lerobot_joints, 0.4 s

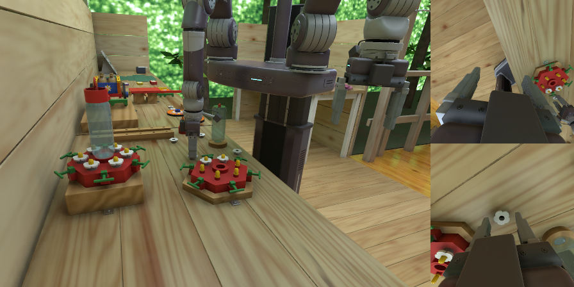R joints -24 21 81 78 0 0 64, 277 -92 33, 0 0 -100, -64 -77 0, 56. L joints 53 21 2 134 1 22 -19, 236 424 266, 1 0 -100, 57 -82 0, 94. Torso joints 823. Base. Camera 819 589 405, -64 -67 -37, -73 68 4
{"right_j1.pos": -24.0, "right_j2.pos": 20.7, "right_j3.pos": 81.3, "right_j4.pos": 78.4, "right_j5.pos": 0.1, "right_j6.pos": -0.2, "right_j7.pos": 63.6, "right_grip.pos": 59, "left_j1.pos": 53.4, "left_j2.pos": 21.3, "left_j3.pos": 2.1, "left_j4.pos": 133.6, "left_j5.pos": 0.7, "left_j6.pos": 22.4, "left_j7.pos": -19.2, "left_grip.pos": 100, "t1.pos": 822.9, "forward.pos": 0.0, "left.pos": 0.0, "turn_left.pos": 0.0}

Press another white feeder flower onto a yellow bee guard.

{"right_j1.pos": -23.7, "right_j2.pos": 23.3, "right_j3.pos": 83.2, "right_j4.pos": 73.6, "right_j5.pos": 0.0, "right_j6.pos": 0.1, "right_j7.pos": 63.0, "right_grip.pos": 59, "left_j1.pos": 53.4, "left_j2.pos": 21.4, "left_j3.pos": 1.8, "left_j4.pos": 133.8, "left_j5.pos": 0.7, "left_j6.pos": 22.4, "left_j7.pos": -19.2, "left_grip.pos": 100, "t1.pos": 822.6, "forward.pos": -0.2, "left.pos": 0.1, "turn_left.pos": 0.0}
